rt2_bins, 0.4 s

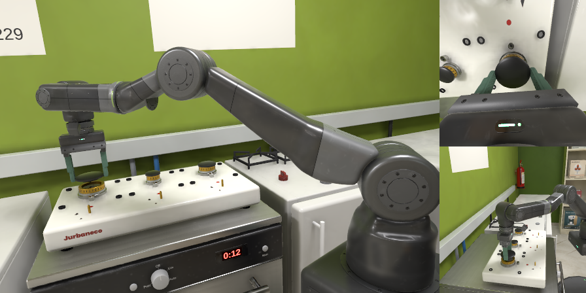R 696 391 979, -1 0 -100, 26 97 0, 75. Base. Camera -159 528 1215, 80 -56 -23, -58 -81 -7

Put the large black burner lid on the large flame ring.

0 128 128 127 128 128 128 104 128 128 128
